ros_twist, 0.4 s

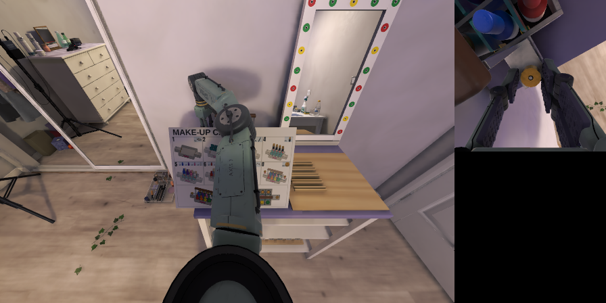R 906 101 72, -1 -11 -99, -85 53 -5, 30. Base. Camera 238 0 553, 72 0 -70, 1 -100 0

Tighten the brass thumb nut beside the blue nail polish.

twist: {linear: {x: 0.000, y: 0.001, z: 0.000}, angular: {x: 0.02, y: 0.21, z: 1.87}}
gripper: {position: 0.030}
cmd_vel: {linear: {x: 0.000, y: 0.000}, angular: {z: 0.000}}
